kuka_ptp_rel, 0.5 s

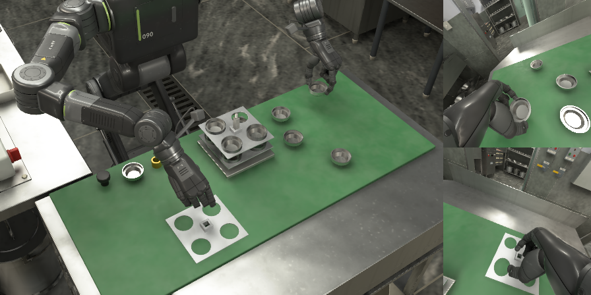R joints 100 42 -99 83 -104 48 -122, 638 -171 88, 1 32 -95, 100 -5 -1, 20, tips 15 22 124, 15 70 125, 6 43 75, -9 40 66, -21 39 59. L joints 88 78 -79 122 63 -67 68, 469 319 102, 5 -19 -98, -97 -26 0, 33, tips 15 -14 124, 15 -79 125, 6 -45 64, -10 -42 58, -21 -41 53. Torso joints 248. Base. Camera 1326 -574 1079, -58 38 -72, 54 84 1

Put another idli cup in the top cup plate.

R: PTP_REL {A1 -2.99, A2 -1.87, A3 2.04, A4 -9.71, A5 8.15, A6 -2.57, A7 -14.06}
R: SET_index({index_x 0.0, index_y 1.2, index_z -0.1})
L: PTP_REL {A1 4.78, A2 -17.29, A3 0.40, A4 5.67, A5 -3.04, A6 -15.52, A7 18.16}
L: GRIP(17.3)
SET_torso({t1 -2.0})
